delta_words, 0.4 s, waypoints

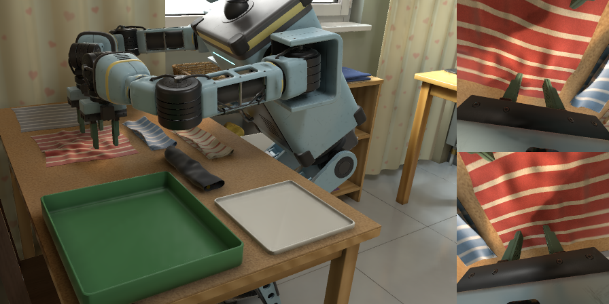R -376 481 1248, 1 100 0, -86 0 -51, 42. L -308 481 1136, 1 100 -1, 85 -1 52, 43. Base. Camera 506, 2 40 92, 100 -5 0

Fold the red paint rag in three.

R left 1 down 12 tipaway 0 L down 12 tipaway 0 B500500500
